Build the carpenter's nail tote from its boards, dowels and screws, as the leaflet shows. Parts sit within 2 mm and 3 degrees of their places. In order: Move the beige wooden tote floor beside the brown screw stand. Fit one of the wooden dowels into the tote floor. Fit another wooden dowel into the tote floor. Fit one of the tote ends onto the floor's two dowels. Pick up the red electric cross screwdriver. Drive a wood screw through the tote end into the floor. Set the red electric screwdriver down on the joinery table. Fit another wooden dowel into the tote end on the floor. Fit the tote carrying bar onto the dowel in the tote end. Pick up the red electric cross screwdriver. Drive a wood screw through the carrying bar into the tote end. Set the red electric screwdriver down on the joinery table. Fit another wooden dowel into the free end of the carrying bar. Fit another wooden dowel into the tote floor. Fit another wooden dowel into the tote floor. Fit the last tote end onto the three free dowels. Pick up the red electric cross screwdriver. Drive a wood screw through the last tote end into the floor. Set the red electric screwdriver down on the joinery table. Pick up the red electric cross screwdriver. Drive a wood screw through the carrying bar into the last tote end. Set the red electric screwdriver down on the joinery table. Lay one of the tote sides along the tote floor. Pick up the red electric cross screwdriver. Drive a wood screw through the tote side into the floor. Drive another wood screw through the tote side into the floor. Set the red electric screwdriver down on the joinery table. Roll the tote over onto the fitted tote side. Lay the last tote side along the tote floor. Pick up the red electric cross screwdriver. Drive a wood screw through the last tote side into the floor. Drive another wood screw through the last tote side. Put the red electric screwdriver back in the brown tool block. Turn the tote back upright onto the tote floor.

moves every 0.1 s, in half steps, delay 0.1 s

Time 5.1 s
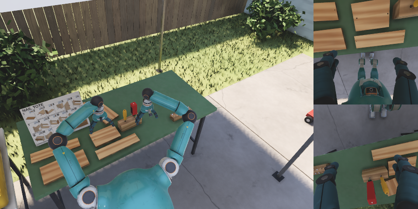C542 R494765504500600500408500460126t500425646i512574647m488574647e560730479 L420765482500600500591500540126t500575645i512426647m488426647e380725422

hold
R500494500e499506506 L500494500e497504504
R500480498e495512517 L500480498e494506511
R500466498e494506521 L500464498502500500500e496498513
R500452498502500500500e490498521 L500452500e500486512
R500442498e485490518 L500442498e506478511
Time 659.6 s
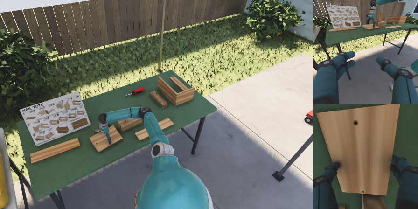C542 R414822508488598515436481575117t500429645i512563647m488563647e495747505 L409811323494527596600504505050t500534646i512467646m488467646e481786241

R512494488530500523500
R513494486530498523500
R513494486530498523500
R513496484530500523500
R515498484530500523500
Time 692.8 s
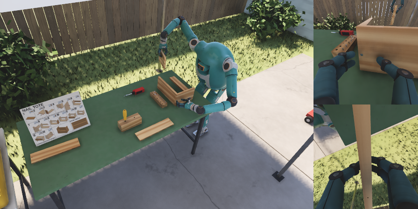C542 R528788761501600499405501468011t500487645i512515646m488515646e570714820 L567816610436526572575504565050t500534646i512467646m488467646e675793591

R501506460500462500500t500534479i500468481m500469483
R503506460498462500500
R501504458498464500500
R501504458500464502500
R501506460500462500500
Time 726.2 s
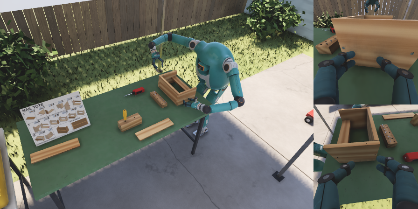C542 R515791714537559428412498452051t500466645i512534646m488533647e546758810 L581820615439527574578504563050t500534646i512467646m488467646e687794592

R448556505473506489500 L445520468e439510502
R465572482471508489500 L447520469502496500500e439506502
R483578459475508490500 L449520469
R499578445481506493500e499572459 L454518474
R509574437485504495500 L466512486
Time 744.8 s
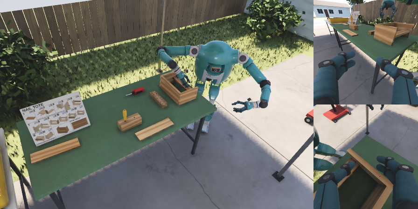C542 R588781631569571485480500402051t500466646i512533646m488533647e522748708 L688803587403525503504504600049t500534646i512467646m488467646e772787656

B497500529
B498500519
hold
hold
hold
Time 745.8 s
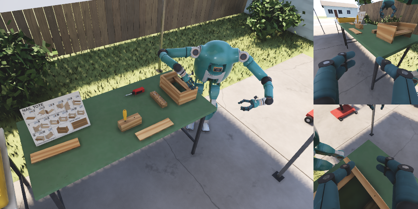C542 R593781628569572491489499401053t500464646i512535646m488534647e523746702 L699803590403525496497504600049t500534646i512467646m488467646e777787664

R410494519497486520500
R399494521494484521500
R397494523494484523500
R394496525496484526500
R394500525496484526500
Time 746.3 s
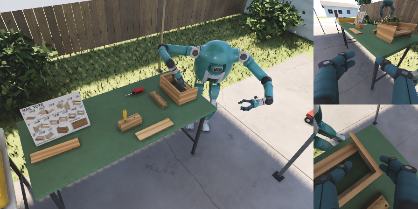C542 R567780633555583495502493400065t500459646i512540646m488541647e523734710 L699803590403525496497504600049t500534646i512467646m488467646e777787664

R394504525496486524500
R396508525496486524500
R396512525496484524500
R397516523496484524500
R399520523496484526500
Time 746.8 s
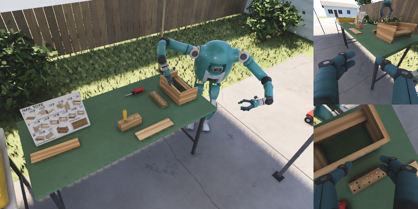C542 R538782639536593498518491402065t500459646i512540646m488541647e526722715 L699803590403525496497504600049t500534646i512467646m488467646e777787664

R399524523494484525500
R399528523494484523500
R399532523496484524500
R401536524496486524500
R403538524496486524500
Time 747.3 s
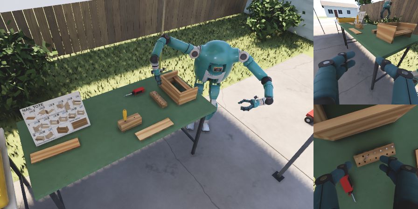C542 R510790645515599497534491406065t500459646i512540646m488541647e528719716 L699803590403525496497504600049t500534646i512467646m488467646e777787664

R405540522496486524500
R405544522496486522500
R405548522496486522500
R407550523496486522500
R409548521494486521500
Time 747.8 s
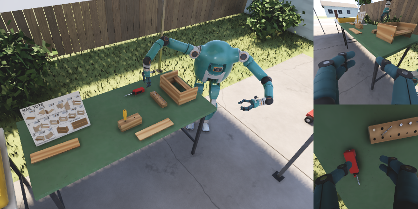C542 R483802651496600493547496412065t500459646i512540646m488541647e525725715 L699803590403525496497504600049t500534646i512467646m488467646e777787664

R415544520495488519500
R435534515497490516500
R456524511498494512500
R477512504499498508500
hold
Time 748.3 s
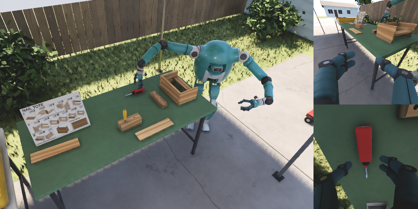C542 R465811655483598489555500417065t500459646i512540646m488541647e523733715 L699803590403525496497504600049t500534646i512467646m488467646e777787664

hold
hold
R502514498
R503532494500502498500
R505542495
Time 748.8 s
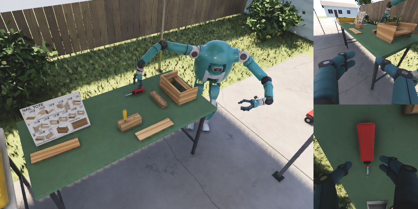C542 R465814654483598489555500416065t500459646i512540646m488541647e522735714 L699803590403525496497504600049t500534646i512467646m488467646e777787664

R503544494
R502542498
R502540498
R500536500
R500530500
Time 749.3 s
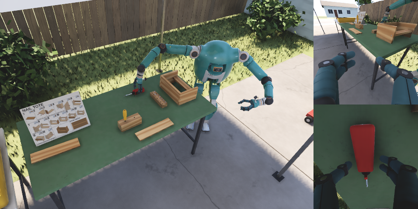C542 R466825653483598489554500416065t500459646i512540646m488541647e521742713 L699803590403525496497504600049t500534646i512467646m488467646e777787664

R500518500
hold
hold
hold
Rt500508500i500492500m500492500
Rt500512500i500488500m500488500
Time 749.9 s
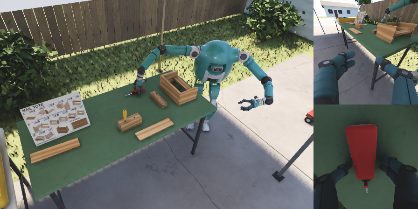C542 R466828653483598489554500416063t500460646i512539646m488540647e521744713 L699803590403525496497504600049t500534646i512467646m488467646e777787664

Rt500512500i500488500m500488500
Rt500512500i500488500m500487500
Rt500512500i500488500m500487500
Rt500504499i500498500m500497499
Rt500519493i500488496m500487495
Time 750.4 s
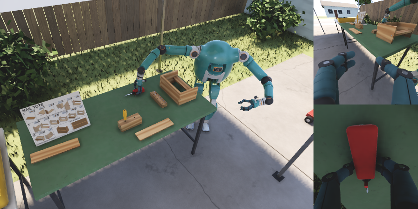C542 R466828654483598489554500416038t500471647i512526647m488526648e521744713 L699803590403525496497504600049t500534646i512467646m488467646e777787664

Rt500534483i500476490m500476489
Rt500540478i500470487m500469487
hold
Rt500540478i500467486m500467486
Rt500539479
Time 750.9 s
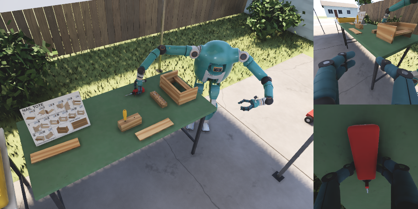C542 R466828653483598489554500416035t500474645i512526646m488526646e521744713 L699803590403525496497504600049t500534646i512467646m488467646e777787664

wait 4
R498496500
hold
hold
hold
R500484500
R502468500
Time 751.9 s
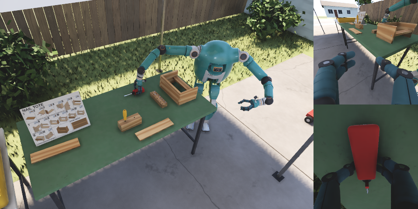C542 R466828653483598489554500416035t500474645i512526646m488526646e521744713 L699803590403525496497504600049t500534646i512467646m488467646e777787664

R502454500
R500450502
R500454502
R500464500
R500480500
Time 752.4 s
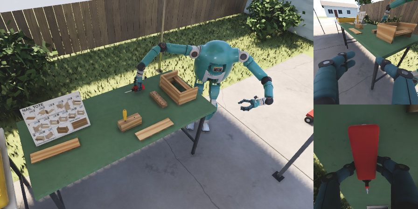C542 R466817654483598489554500416035t500474645i512526646m488526646e522736714 L699803590403525496497504600049t500534646i512467646m488467646e777787664

R502492500
hold
R500498500
B500500499
B501500494
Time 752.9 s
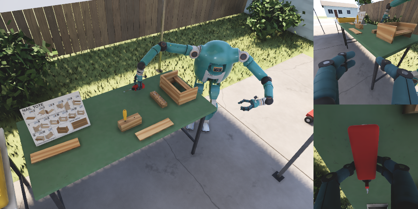C542 R466815654483598489554500416035t500474645i512526646m488526646e522736714 L699803590403525496497504600049t500534646i512467646m488467646e777787664

B503499485
B504499475
B506498464
B508498454
B509498445
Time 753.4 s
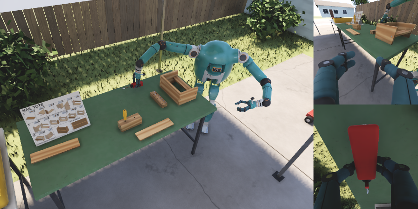C542 R459815669482598490547500412035t500474645i512526646m488526646e520736727 L685803586403525504506504600049t500534646i512467646m488467646e768787650

B510497438
B511496432
B512496427
R500498500 B512496423
B513496421
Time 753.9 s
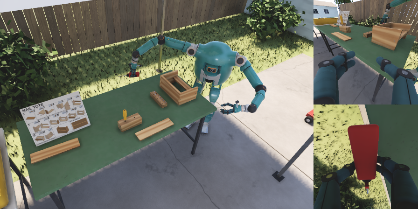C542 R447815716480598495523500403035t500474645i512526646m488526646e521736758 L646803579408525528530504595049t500534646i512467646m488467646e740787620

B513496420
B513496421
B513496423
B512496427
B511497431
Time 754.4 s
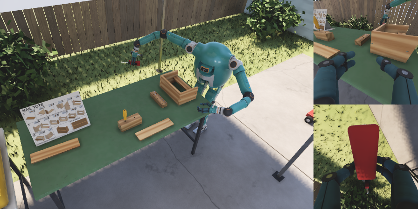C542 R449815774480598501494500400035t500474645i512526646m488526646e532736792 L598803584420525554557504582049t500534646i512467646m488467646e701787595

B510497438
B509497446
B507498455
B506499464
B504499474
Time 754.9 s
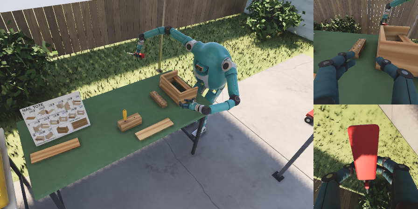C542 R460815812481598505473500404035t500474645i512526646m488526646e544736812 L567803596433526570573504569049t500534646i512467646m488467646e672787586

B502499485
R500498500500500498500
hold
hold
hold
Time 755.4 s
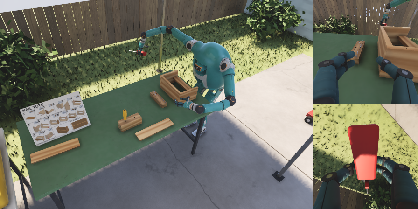C542 R463815819481598506470500405035t500474645i512526646m488526646e546736814 L562803599436526572575504566049t500534646i512467646m488467646e668787586

hold
R505494481497502495500
R511488457491504490500
R516480430488508486500
R523476413485510483500
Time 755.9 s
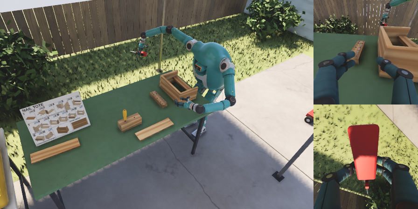C542 R465814813486599502468498405035t500474645i512526646m488526646e545737813 L562803599436526572575504566049t500534646i512467646m488467646e668787586

R525474403481510481500
R525474399481512479500t500538480i500466485
R526476397481512479500
R526476397479512478500
R526474397479512478500
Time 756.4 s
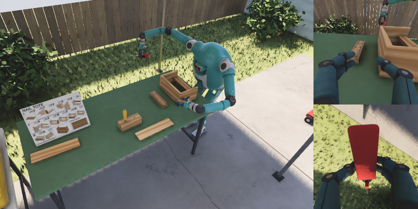C542 R472807786504599487457490410035t500474645i512526646m488526646e541740811 L562803599436526572575504566049t500534646i512467646m488467646e668787586

R525474399481510479500
R525474399481510479500
R526476397479512478500e478518476
R526476397479512478500
R525474399481512479500
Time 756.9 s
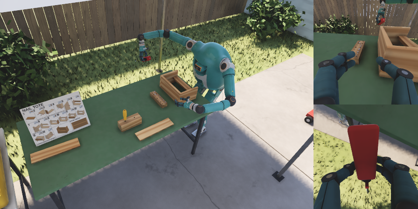C542 R480800758521592468445485418035t500474645i512526646m488526646e536746805 L562803599436526572575504566049t500534646i512467646m488467646e668787586

R525476399481512479500
R525476399479510480500
R526476397479510480500
R526476397481512479500
R527476399481512479500
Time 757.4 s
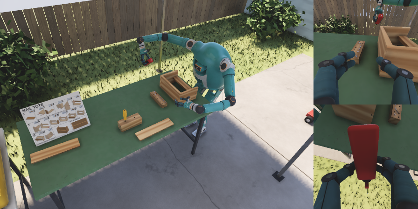C542 R488794730534580451434483427035t500474645i512526646m488526646e531754797 L562803599436526572575504566049t500534646i512467646m488467646e668787586

R525476399479512480500
R525476399479512480500e485522469
R528476397481510479500e486522465
R527476399481512479500e486526463
R525478399481512479500e490530464
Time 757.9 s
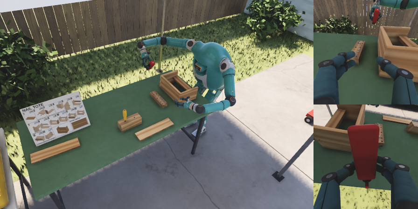C542 R495787702543562434424486437035t500474645i512526646m488526646e527761788 L562803599436526572575504566049t500534646i512467646m488467646e668787586

R525476399479512480500e490530462
R528478397479512480500e491534458
R528476397481512479500e493532456
R527478399481512479500e492532452
R528478397481512481500e496534451
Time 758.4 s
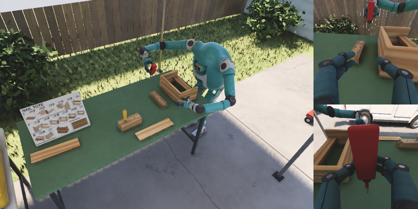C542 R503781674545540421415493448035t500474645i512526646m488526646e524770776 L562803599436526572575504566049t500534646i512467646m488467646e668787586

R527478401481512481500e499534449
R525486413483510483500e500532451
R520498430486508485500e503530460
R511516459491506490500
R504530487496502497500
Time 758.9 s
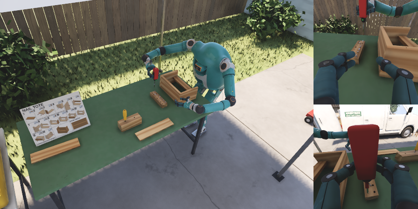C542 R510777651543521412410500456035t500474645i512526646m488526646e525778764 L562803599436525572575504566049t500534646i512467646m488467646e668787586

R500524500
hold
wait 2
R500500502
hold
R500502502
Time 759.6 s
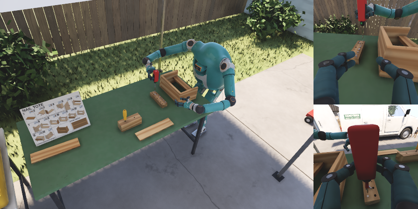C542 R510781650543520412410500456035t500474645i512526646m488526646e526780764 L562803599436525572575504566049t500534646i512467646m488467646e668787586

hold
hold
hold
R500508502
R501516504502500502500
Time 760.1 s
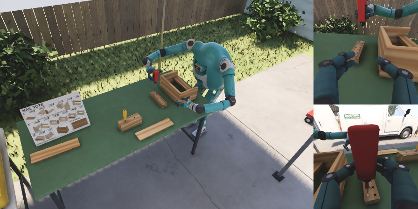C542 R510782650543520412410500456035t500474645i512526646m488526646e526780764 L562803599436525572575504566049t500534646i512467646m488467646e668787586

R502516502
R500508498
R500506498
R502506498
R502506500t500538481i500466484
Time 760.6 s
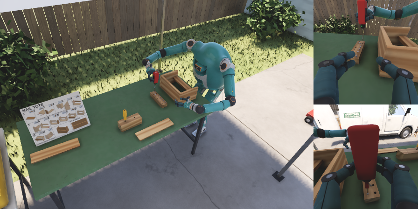C542 R510785650543521412410499456035t500474645i512526646m488526646e526782764 L562803599436525572575504566049t500534646i512467646m488467646e668787586

R500506500
R500508500
R500508500
R500508500
hold
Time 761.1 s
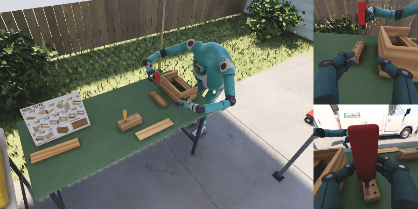C542 R510786650543521412410499456035t500474645i512526646m488526646e527782764 L562803599436525572575504566049t500534646i512467646m488467646e668787586

hold
hold
hold
R500498502
R500486500
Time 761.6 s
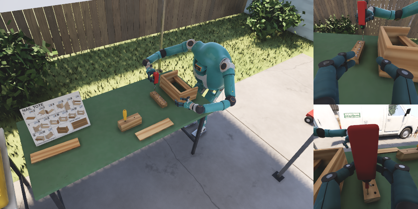C542 R510786650543521412410499456035t500474645i512526646m488526646e527782764 L562803599436525572575504566049t500534646i512467646m488467646e668787586

R500476500
R500466500
R500468500
R500468500
R500470500
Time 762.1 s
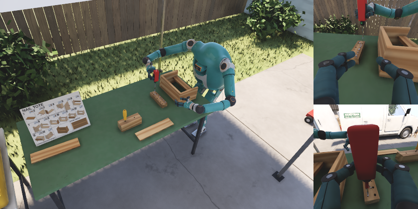C542 R510779650543521412410499456035t500474645i512526646m488526646e525779764 L562803599436525572575504566049t500534646i512467646m488467646e668787586

R500468500
R500468500e493478503
R500468500
R500480500
hold
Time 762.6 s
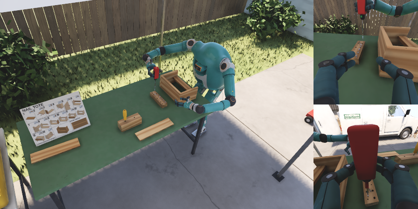C542 R510772650543521412410499456035t500474645i512526646m488526646e524774764 L562803599436525572575504566049t500534646i512467646m488467646e668787586

hold
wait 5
L510512504
L517526507
L527538511
L533544512500502500500
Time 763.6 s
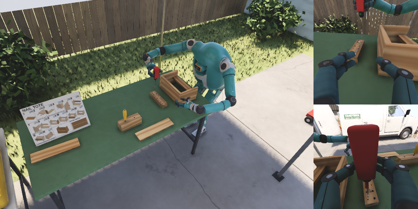C542 R510772650543521412410499456035t500474645i512526646m488526646e524774764 L564806600436526572575504566049t500534646i512467646m488467646e672789587

L529542511
L519530509
L510514504
L504504501
hold
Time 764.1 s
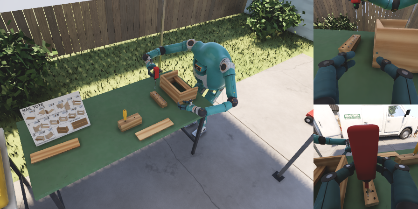C542 R510772650543521412410499456035t500474645i512526646m488526646e524774764 L570814602436525573576504565049t500534646i512467646m488467646e675792589

hold
L492504511
L484506520
L480508523
L482506521
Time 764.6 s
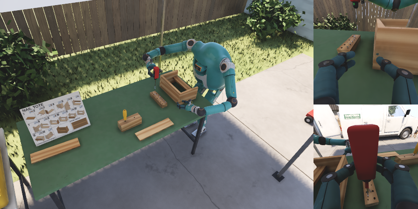C542 R510772650543521412410499456035t500474645i512526646m488526646e524774764 L567815605436526573576504565049t500534646i512467646m488467646e674793589

L489504514
hold
L500500500
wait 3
R500502512500496514500
R498504526497492528500
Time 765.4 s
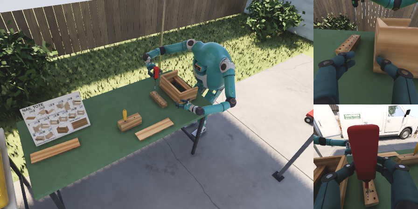C542 R510772650543522412410498456035t500474645i512526646m488526646e524774765 L565816607436526573576504565049t500534646i512467646m488467646e673794590

R494506534496492536500i500465483
R494506534496490536500
R497506532496490536500
R497508532496490536500
R498508534498490536500
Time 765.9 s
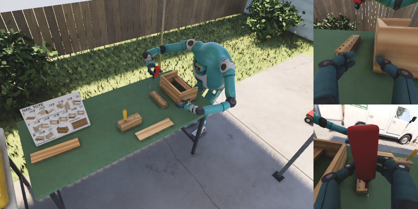C542 R509774659541532415420468450035t500474645i512526646m488526646e524773771 L565816607436526573576504565049t500534646i512467646m488467646e673794590

R496506534498490536500
R497506532496488536500
R497506532496486534500
R497506532498484534500e502486523
R497506532498484534500
